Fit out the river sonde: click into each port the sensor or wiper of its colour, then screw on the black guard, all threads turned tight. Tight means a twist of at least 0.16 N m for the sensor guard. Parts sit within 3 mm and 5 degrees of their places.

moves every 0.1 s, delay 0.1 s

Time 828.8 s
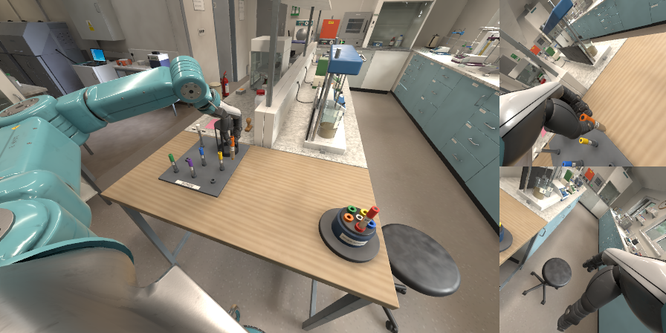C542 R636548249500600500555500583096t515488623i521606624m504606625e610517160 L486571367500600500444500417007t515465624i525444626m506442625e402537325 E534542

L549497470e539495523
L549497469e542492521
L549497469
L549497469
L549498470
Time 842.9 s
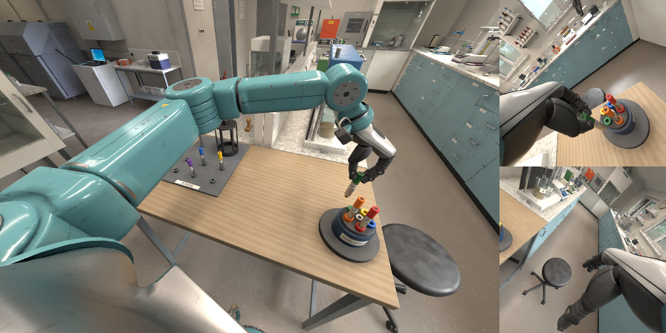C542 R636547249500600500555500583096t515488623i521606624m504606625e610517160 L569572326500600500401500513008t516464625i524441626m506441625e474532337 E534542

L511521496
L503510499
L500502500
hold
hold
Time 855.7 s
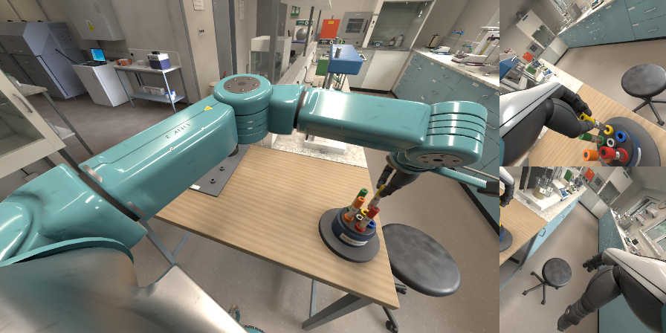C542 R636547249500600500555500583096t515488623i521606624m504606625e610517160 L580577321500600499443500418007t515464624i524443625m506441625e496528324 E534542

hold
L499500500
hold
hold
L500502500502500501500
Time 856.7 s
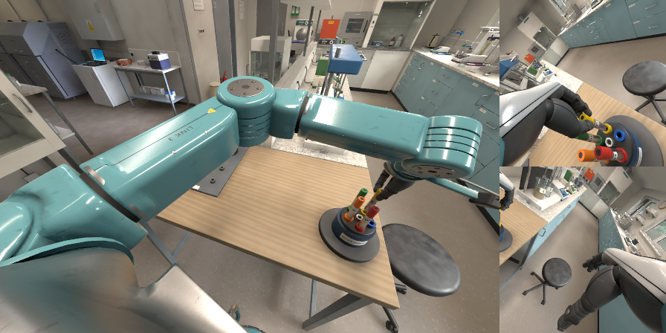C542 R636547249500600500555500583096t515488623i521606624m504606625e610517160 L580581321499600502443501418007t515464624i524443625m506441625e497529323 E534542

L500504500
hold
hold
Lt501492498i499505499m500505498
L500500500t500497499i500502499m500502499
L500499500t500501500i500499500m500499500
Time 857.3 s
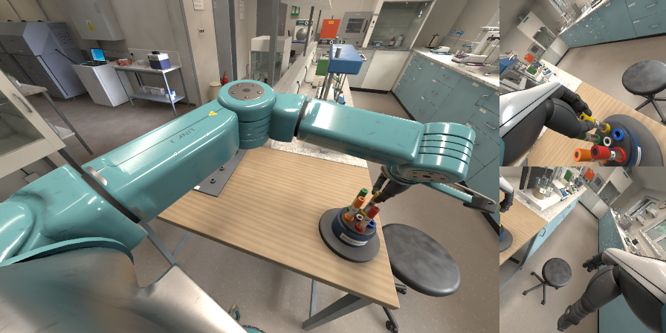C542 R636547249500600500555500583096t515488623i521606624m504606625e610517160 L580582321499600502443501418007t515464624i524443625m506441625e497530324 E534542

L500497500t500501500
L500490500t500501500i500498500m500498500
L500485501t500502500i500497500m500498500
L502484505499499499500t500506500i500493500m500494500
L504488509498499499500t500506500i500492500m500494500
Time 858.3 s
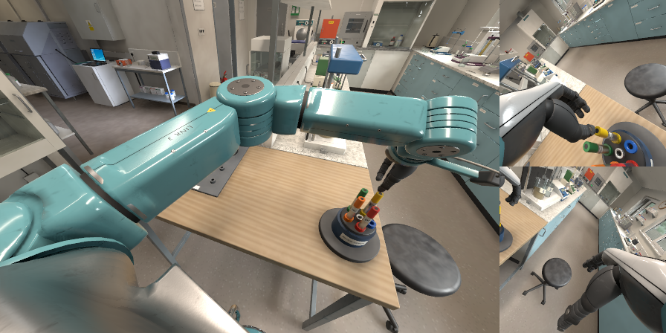C542 R636547249500600500555500583096t515488623i521606624m504606625e610517160 L583577327499600500443500418024t515473624i524433625m506433625e497529323 E534542

L498516498e498506502
L498517499500500500500t500503501e499505502
hold
L500516501t501506502
hold
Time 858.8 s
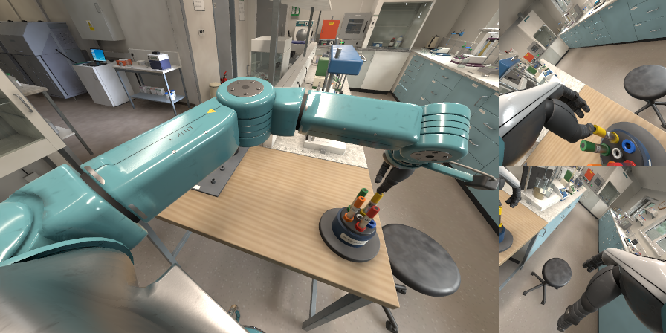C542 R636547249501600500555500583096t515488623i521606624m504606625e610517160 L583578327501600500443501418022t514470623i524433625m506433625e497529324 E534542

Lt502507502
L499507501t502507502
L497492502501501501500t502508502
L488480507501503500500
L471474515501505500500t500502500
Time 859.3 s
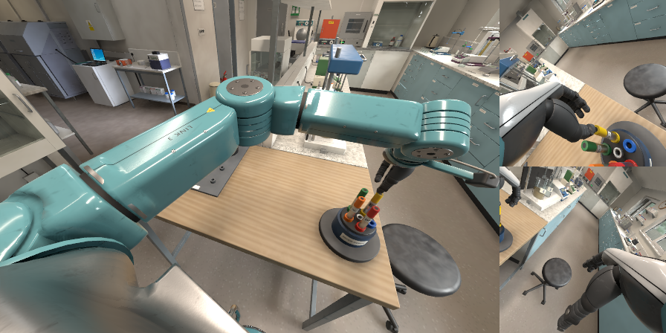C542 R636547249500600500555500583096t515488623i521606624m504606625e610517160 L582577327500600499443499418026t516474625i524433625m506433625e496528324 E534542

L456480521500507500500t499497499
L451491526500508500500t499496499e446493528
L451498527500509500500
L451502526500509500500
L450504526500510500500
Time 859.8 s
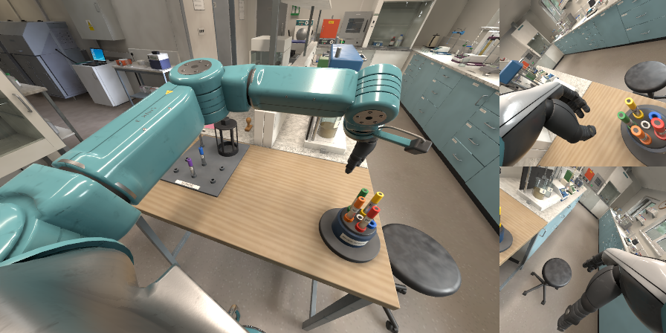C542 R636547249500600500555500583096t515488623i521606624m504606625e610517160 L562569338500600501433501426026t515474624i524433625m506433625e473524336 E534542

L450506527500511501500
L450507527500511501500e441509506
L450507526499512501500e443509501
L451506526499512501500e444508496
L451504526500512500500
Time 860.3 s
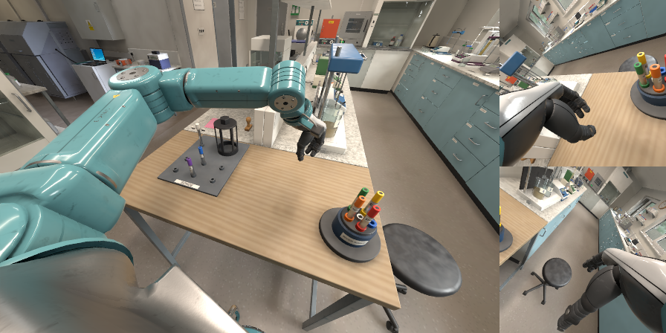C542 R636546249500600500555500583096t515488623i521606624m504606625e609517159 L533572352500600500418500442026t515474624i524433625m506433625e437530340 E534542

L450506526500513500500
L450508526500513501500
L451507527500513501500
L451506527500513500500
L450505526500513500500
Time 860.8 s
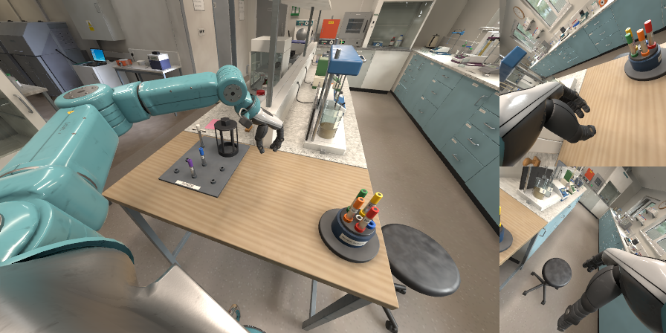C542 R636548250500600500555500583096t515488623i521606624m504606625e610518160 L507576366500600500407500462026t515474624i524433625m506433625e415536334 E534542

L450506526500513501500
L451507526500512501500
L451506527500512501500
L450506527501512500500
L451507526501511500500
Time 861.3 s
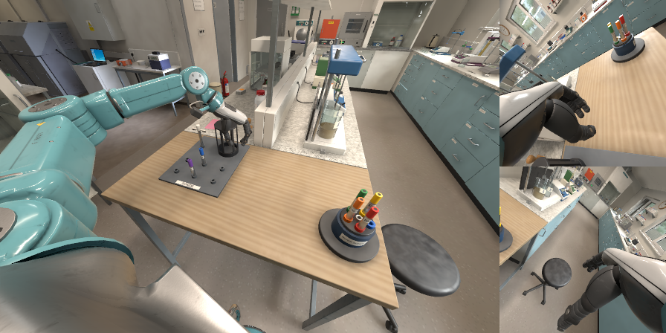C542 R636548250500600500555500583096t515488623i521606624m504606625e610518160 L481579380500600500401500483026t515474624i524433625m506433625e406539329 E534542

L451508526500510501500
L451510526500510501500
L452514525500509501500e509501506
L454518525501508501500e515502510
L462521522501506501500e519504512
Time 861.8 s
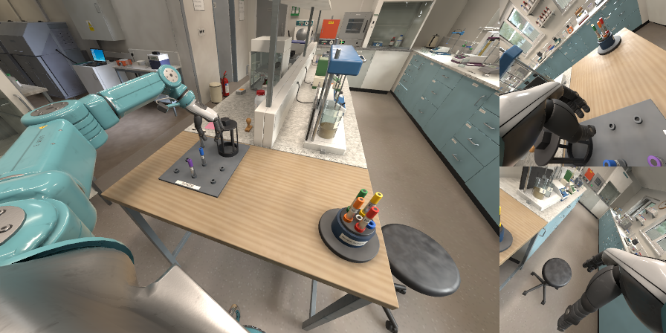C542 R636547249500600500555500583096t515488623i521606624m504606625e610517160 L456584393500600500400500500026t515474624i524433625m506433625e410540331 E534542

L474525514500504501500
L486521507
L494511503
hold
hold
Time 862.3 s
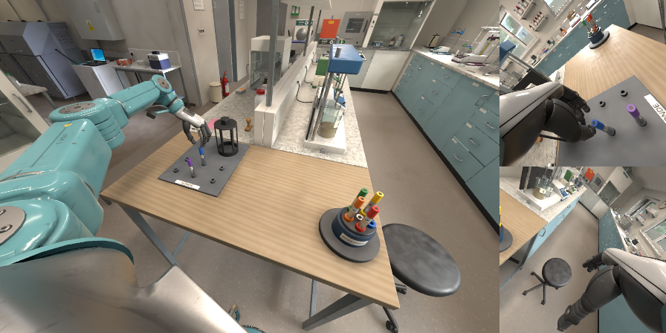C542 R636547249500600500555500583096t515488623i521606624m504606625e610517160 L446593398500600500400500505026t515474624i524433625m506433625e415542333 E534542

hold
L500505500
L500511499
L500514499
L500514499t500497500i499503500m500503500
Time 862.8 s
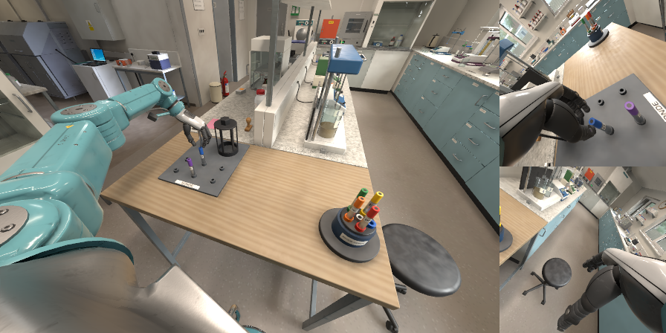C542 R636547249500600500555500583096t515488623i521606624m504606625e610517160 L446596398500600500400500505026t515474624i524433625m506433625e414543333 E534542

L500514500t500495500i499505500m500505500
L500513500i500505500
L501509500t500496500i500505500m500505500
L501505500t500496500i500505500m500505500
Lt500496500i500505500m500505500
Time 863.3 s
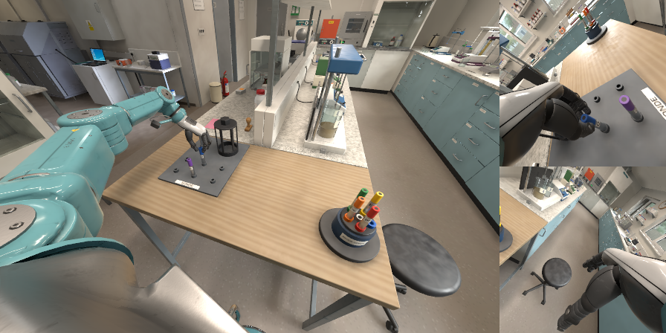C542 R636547249500600500555500583096t515488623i521606624m504606625e610517160 L446602398500600500400500505013t515468624i524440626m506440625e415546333 E534542

Lt500496500i500506500m500505500
Lt500499500i500501500m500501500
Lt500494498i499502498m500502498
Lt501489497i499504498m500503498
Lt501487496i499506498m500505497
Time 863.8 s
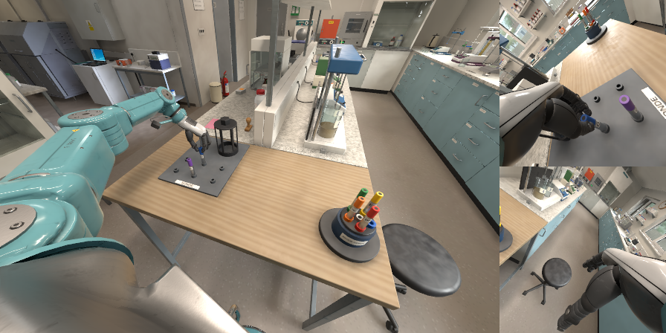C542 R636547249500600500555500583096t515488623i521606624m504606625e610517160 L446602398500600500400500505009t515466624i524442625m506442625e415546333 E534542

Lt501489496
L500496500t501489497i498507498m500506498
L500489500
L504479497500501499500t501489497
L512468492500502499500
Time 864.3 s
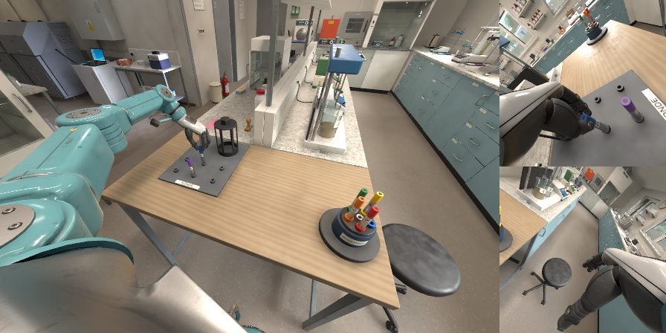C542 R636547249500600500555500583096t515488623i521606624m504606625e610517160 L447598397500600500400500506008t515465624i524442626m506443625e414544333 E534542

L523465485500503500500
L535469478500504500500
L543477473500505500500e490491494
L546483471500506500500e496492498
L547486470500506500500
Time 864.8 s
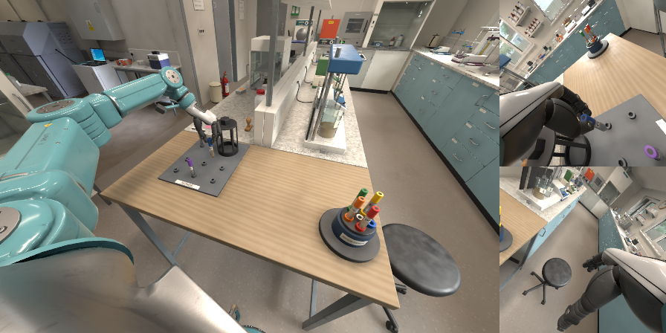C542 R636547249500600500555500583096t515488623i521606624m504606625e610517160 L462584388500600501401500512008t515465624i524442626m506443625e409540330 E534542

L547487470500506500500
L547487469499507499500
L547486470499507499500
L547486470500507499500
L547486470500508500500e521494510
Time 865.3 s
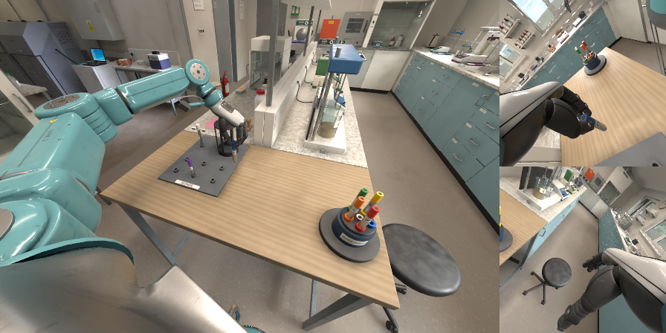C542 R636547249500600500555500583096t515488623i521606624m504606625e610517160 L489576370500600501403500525008t515465624i524442626m506443625e414538333 E534542

L547487470500508500500e525492511
L547487470500508500500e528492511
L547487470500508499500e529494510
L547487470499508499500e534493510
L547487470499508500500e538493509
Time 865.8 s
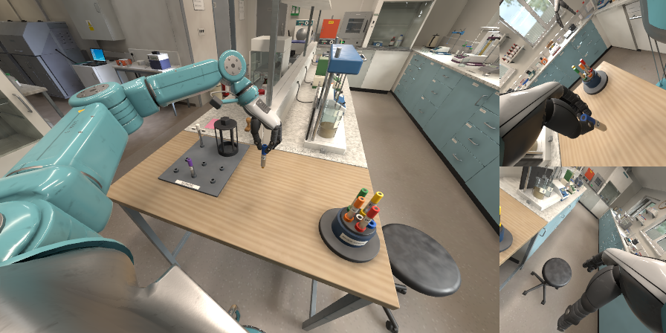C542 R636547249500600500555500583096t515488623i521606624m504606625e610517160 L514570355500600501408500539008t515465624i524442626m506443625e429534339 E534542

L547487470500508500500e540491507
L547486471500508499500e540490504
L546486471500508499500
L546487470500508500500
L547488470500507500500
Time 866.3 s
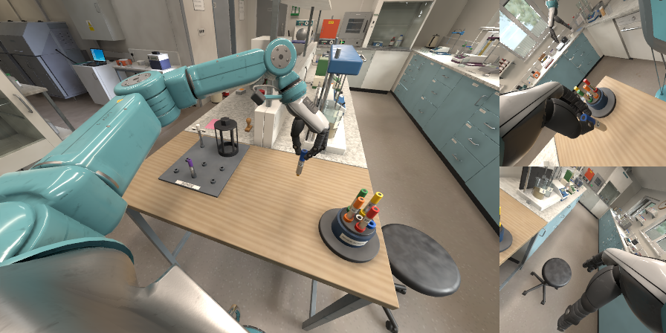C542 R636548250500600500555500583096t515488623i521606624m504606625e610517160 L538563340500600500415499552008t515465624i524442626m506443625e452530341 E534542

L548487470500507499500
L547486470500507499500e548489489
L546487470500507500500e548486484
L547488470500506500500
L546496470500506499500
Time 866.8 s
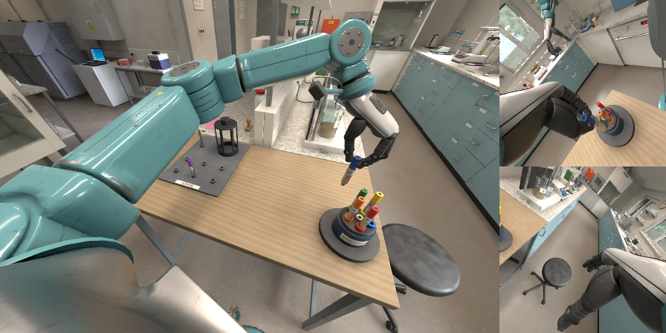C542 R636547249500600500555500583096t515488623i521606624m504606625e610517160 L561557326500600500421500561008t515465624i524442626m506443625e472525336 E534542

L544510472500505499500
L537526477500505499500
L525541484501504500500
L514545492501503500500e513522494
L506539497500502499500e503518500
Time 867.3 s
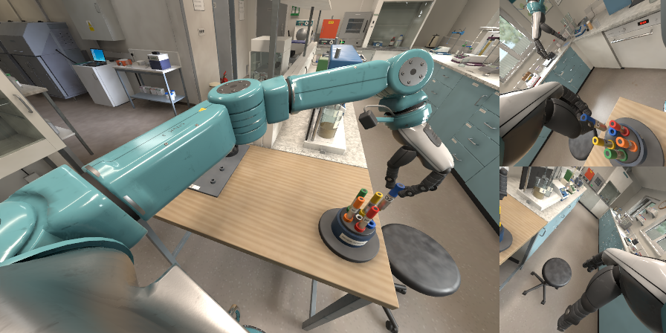C542 R636548249500600500555500583096t515488623i521606624m504606625e610517160 L579571314499600501427499568008t515465624i524442626m506443625e494532326 E534542

L502526499
L500512500
hold
hold
hold
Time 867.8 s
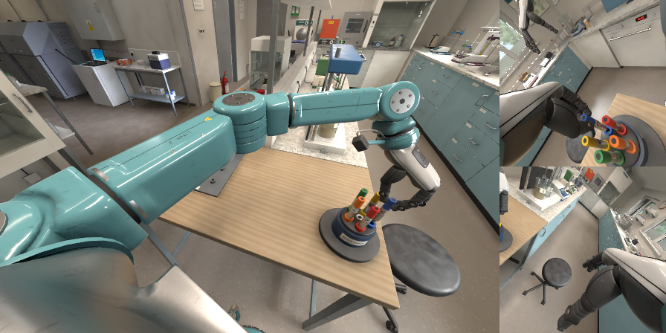C542 R636547249500600500555500583096t515488623i521606624m504606625e610517160 L580577313500600500428500569008t515465624i524442626m506443625e494535326 E534542

L500503501
L500506501
L500508501
L500508500
L500508500
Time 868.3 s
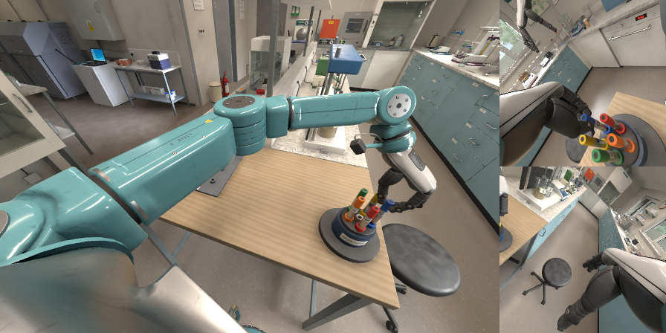C542 R636547249500600500555500583096t515488623i521606624m504606625e610517160 L580580314500600500428500569008t515465624i524442626m506443625e494536326 E534542

L499506500
L499504500
hold
hold
hold
L500500500t500494498i500503499m500503499
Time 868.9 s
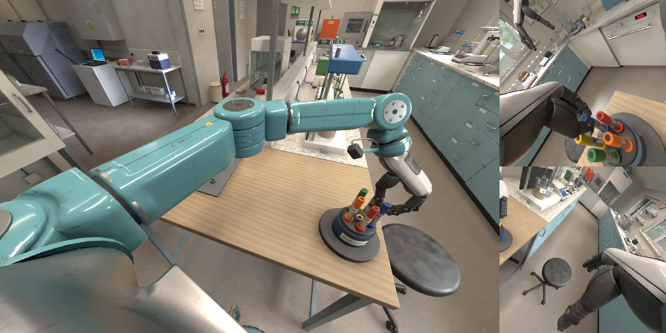C542 R636547249500600500555500583096t515488623i521606624m504606625e610517160 L580582314500600500428500569008t515465624i524442626m506443625e494538326 E534542

Lt500501500i500501500m500501500
L500499500i500499500m500499500
L500497500t500501500i499498500m500498500
L500491500t500501500i499497500m500497500
L501485499t500502500i500497500m500497500
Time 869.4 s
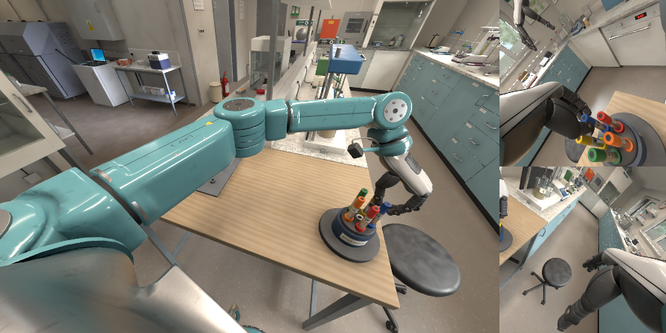C542 R636547249500600500555500583096t515488623i521606624m504606625e610517160 L580581314500600500428500569013t515468625i523440626m506441626e494537326 E534542

L504485497t500507500i500493500m500492500
L508488494500500501500t500505500
L511495491
L512500490m500499500
L508506494
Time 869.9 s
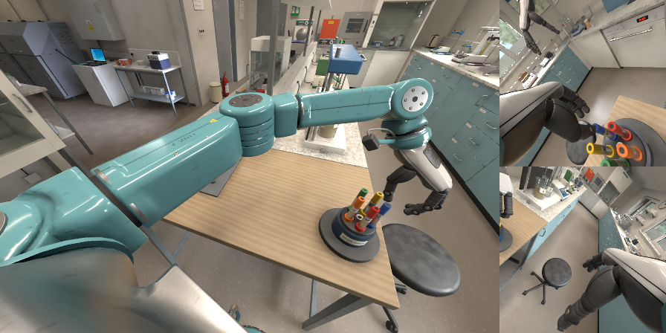C542 R636547249500600500555500583096t515488623i521606624m504606625e610517160 L584576310499600500428499569025t515473625i523433626m506433626e499534322 E534542

L503510498
L499514501
L498516502
L499517503
hold
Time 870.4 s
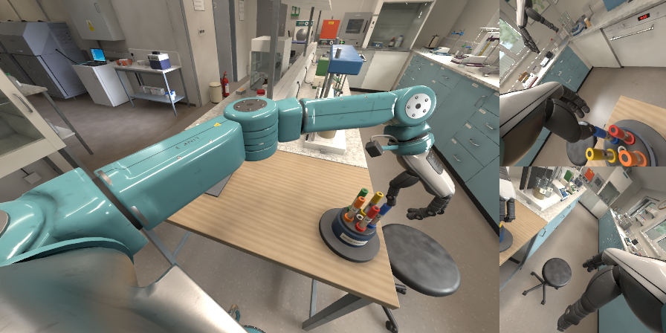C542 R636547249501600500555500583096t515488623i521606624m504606625e610517160 L585578310500600501427500569023t514471624i523433626m506433626e500536322 E534542

L500516501t501503501
hold
Lt501503501
L499507502t501505501i500499499m500498499
L498491503499499500500t501506502m500498500e493492504
L489478511499495499500t502507502
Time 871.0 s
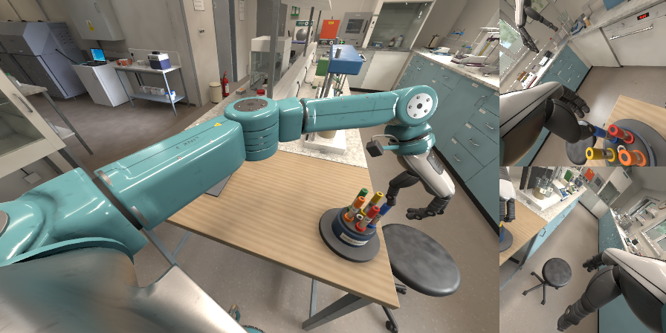C542 R636547249500600500555500583096t515488623i521606624m504606625e610517160 L584578310499600501428498569024t514472624i523433625m506433625e499534322 E534542

L473471523499491498500t501503500
L460477532499488499500t500499500
L456487537499486500500t499497499
L456495537500484500500e447495525
L456500537500483500500e446494520
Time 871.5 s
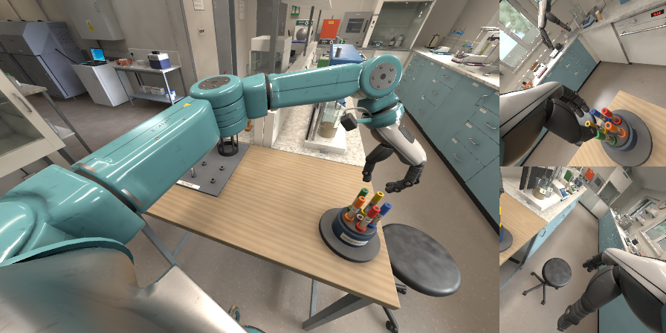C542 R636547249500600500555500583096t515488623i521606624m504606625e610517160 L570568322500600500417500556029t515476625i523432625m506431626e482530333 E534542

L456501537500482500500e448496515
L456502537500482501500e449497510
L457502536500481501500
L458502535500481500500
L460503534500481500500
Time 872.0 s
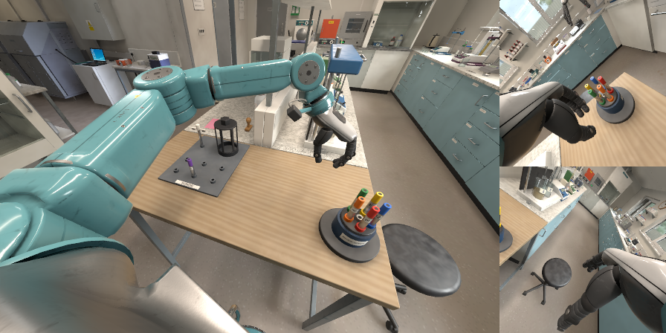C542 R636547249500600500555500583096t515488623i521606624m504606625e610517160 L545569343500600501403500523028t515474624i523432625m506431626e449528341 E534542

L461503533500480500500
L462502532500480500500e463497496
L463502531500481500500
L463502531500481501500
L463502531500480501500
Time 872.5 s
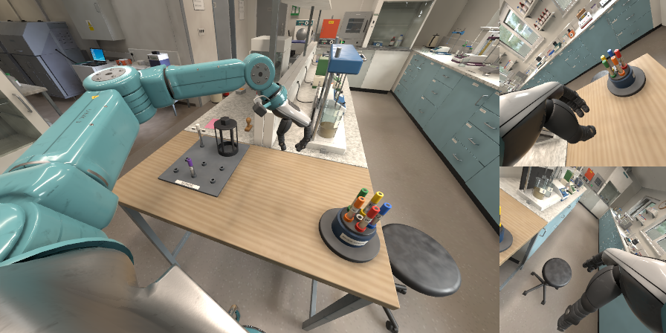C542 R636547249500600500555500583096t515488623i521606624m504606625e610517160 L525570360500600501401500488028t515474624i523432625m506431626e430528339 E534542

L464502531500480500500
L464502530500481500500
L464502530500481500500e477500492
L464502531500480500500e480499492
L464502531500480500500e483500492
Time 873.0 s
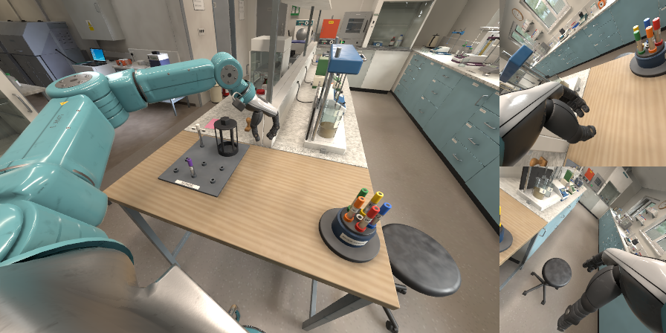C542 R636547249500600500555500583096t515488623i521606624m504606625e610517160 L506571375500600500411500454028t515474624i523432625m506431626e418529334 E534542

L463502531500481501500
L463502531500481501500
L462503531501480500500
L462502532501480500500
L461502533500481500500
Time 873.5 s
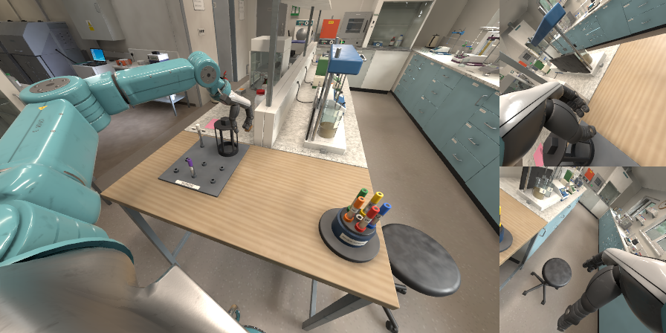C542 R636547249500600500555500583096t515488623i521606624m504606625e610517160 L488572390500600500430500428028t515474624i523432625m506431626e412531332 E534542

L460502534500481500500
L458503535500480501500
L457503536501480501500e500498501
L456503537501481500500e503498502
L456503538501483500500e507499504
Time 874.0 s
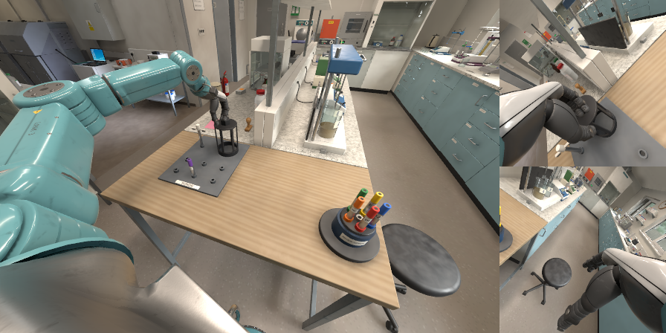C542 R636547249500600500555500583096t515488623i521606624m504606625e610517160 L464573410500600500463500407028t515474624i523432625m506431626e410532331 E534542

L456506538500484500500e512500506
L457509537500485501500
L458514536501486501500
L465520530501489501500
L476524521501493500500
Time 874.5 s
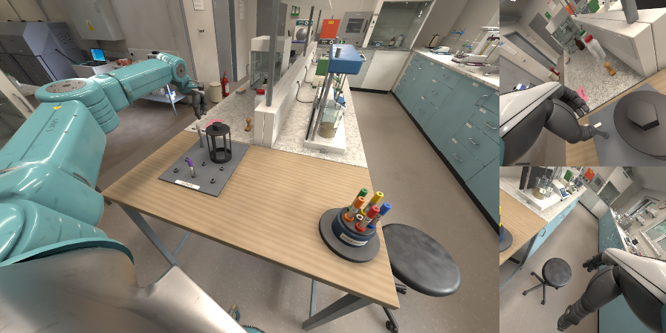C542 R636547249500600500555500583096t515488623i521606624m504606625e610517160 L443577427500600500488500401028t515474624i523432625m506431626e418532335 E534542

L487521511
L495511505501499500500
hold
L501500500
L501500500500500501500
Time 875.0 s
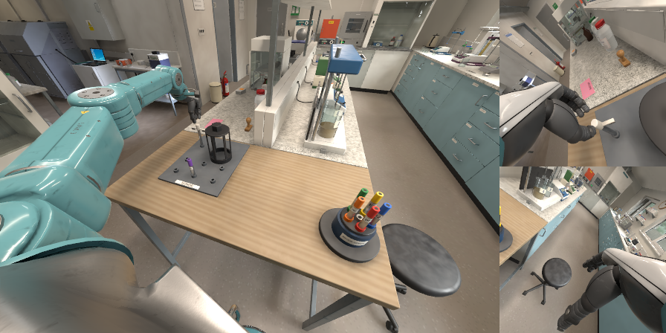C542 R636547249500600500555500583096t515488623i521606624m504606625e610517160 L436584433500600501494501400028t515474624i523432625m506431626e424536337 E534542

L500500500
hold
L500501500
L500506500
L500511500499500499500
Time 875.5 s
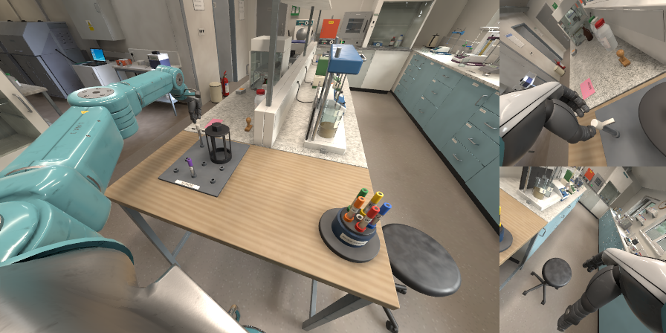C542 R636547249500600500555500583096t515488623i521606624m504606625e610517160 L436585433499600501494501400028t515474624i523432625m506431626e424536337 E534542

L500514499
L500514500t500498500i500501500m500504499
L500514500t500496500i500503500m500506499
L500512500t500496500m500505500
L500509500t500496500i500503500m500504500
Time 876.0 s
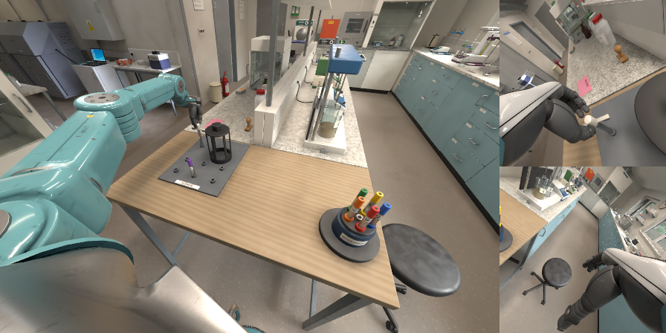C542 R636547249500600500555500583096t515488623i521606624m504606625e610517160 L436592433500600500494500400022t515472624i523434625m506436625e424540338 E534542

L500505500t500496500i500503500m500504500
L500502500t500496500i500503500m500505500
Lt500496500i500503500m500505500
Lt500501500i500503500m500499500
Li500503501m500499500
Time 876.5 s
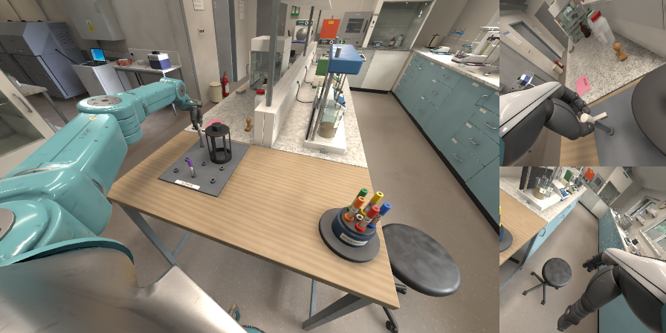C542 R636547249500600500555500583096t515488623i521606624m504606625e610517160 L436594433500600500494500400013t515468625i523438625m507441626e424540338 E534542

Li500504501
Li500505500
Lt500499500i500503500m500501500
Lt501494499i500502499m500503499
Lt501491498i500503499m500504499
